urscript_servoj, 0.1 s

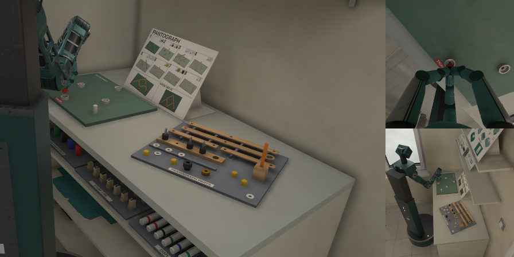R joints 9 25 97 40 -105 122, 521 2 858, 0 0 -100, -41 -91 0, 3, tips 0 -9 152, 9 5 152, -9 5 152. Torso joints 641. Base. Camera -903 -375 1393, 90 -9 -43, -5 -99 12
servoj([0.1504, 0.4348, 1.6883, 0.6938, -1.8276, 2.1300])
rq_move(250)
set_thumb([0.000, -0.009, 0.152])
set_index([0.009, 0.005, 0.152])
set_middle([-0.009, 0.005, 0.152])
set_torso([0.641])
set_base([0.000, 0.000, 0.0000])

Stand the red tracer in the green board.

servoj([0.1506, 0.4277, 1.6745, 0.6909, -1.8110, 2.1164])
rq_move(255)
set_thumb([0.000, -0.001, 0.148])
set_index([-0.001, -0.001, 0.146])
set_middle([0.000, -0.001, 0.147])
set_base([0.000, 0.000, -0.0001])
